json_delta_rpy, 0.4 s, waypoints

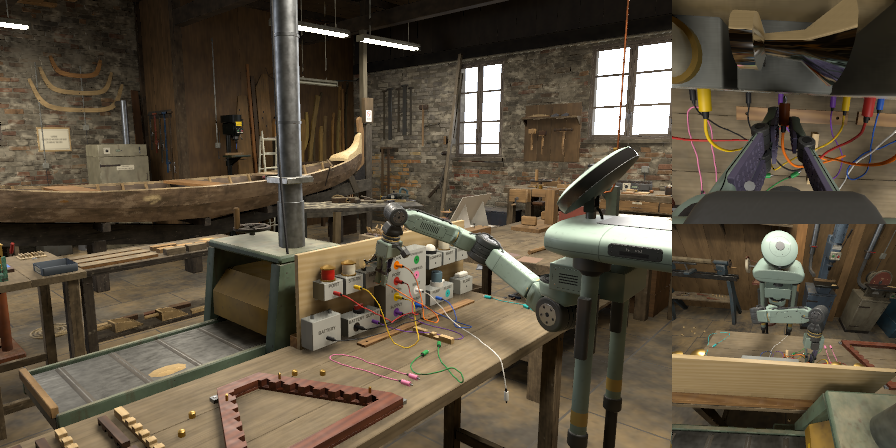R 781 192 207, 23 1 -97, 4 -100 0, 13. Base. Camera -389 1554 698, 71 -69 -16, -70 -72 -2

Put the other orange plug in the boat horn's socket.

{"arm": {"position": {"x": 16.8, "y": 0.3, "z": -1.6}, "rotation": {"roll": 0.1, "pitch": -1.9, "yaw": 0.1}, "grip": 0.06}}
